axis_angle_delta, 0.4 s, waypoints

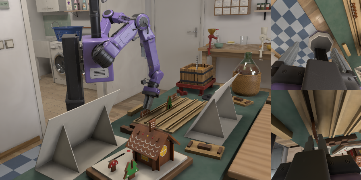R 324 -257 70, -40 -35 -85, 66 -75 0, 17. L 424 164 310, 0 -1 -100, -1 -100 1, 94. Camera -14 -1664 625, 18 94 -29, 98 -20 -4

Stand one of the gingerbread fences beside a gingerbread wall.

right position: -0.6 -0.6 -1.3; rotation: -0.07 0.40 -0.91 0.4
left position: 0.0 0.0 -0.1; rotation: 0.54 -0.07 0.84 0.4
